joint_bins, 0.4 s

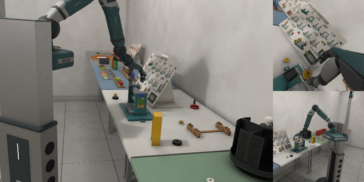R joints 35 44 120 -26 0, 504 -294 1026, 8 -6 -99, 81 -57 10, 64, tips 15 7 125, 22 86 125, 4 86 125. Torso joints 849. Base. Camera -943 -892 1389, 89 37 -26, 39 -92 6

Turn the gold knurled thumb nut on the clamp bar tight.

121 127 130 127 128 171 128 128 128 128 128 128 128 128 128 128 128 128 128
